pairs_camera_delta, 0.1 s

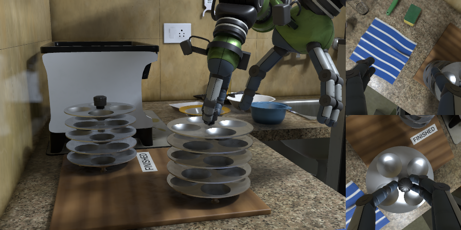R 73 -6 750, -18 88 43, 25 -39 89, 24, tips 0 -20 144, 12 20 146, -12 22 146. L 163 -12 561, -25 97 -2, -66 -15 73, 120, tips 0 69 145, 12 -68 147, -12 -68 147. Camera 1188, 0 -98 -22

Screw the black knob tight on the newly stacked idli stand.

R: position x=+2 y=-2 z=+0 rotation rx=+0.1 ry=-17.6 rz=-4.2 grip=+6 thumb thumb_x=+0 thumb_y=-4 thumb_z=+0 index index_x=+0 index_y=+4 index_z=+0 middle middle_x=+0 middle_y=+3 middle_z=+0 | L: position x=+0 y=+0 z=+0 grip=+1 thumb thumb_x=+0 thumb_y=+0 thumb_z=+0 index index_x=+0 index_y=+0 index_z=+0 middle middle_x=+0 middle_y=+0 middle_z=+0
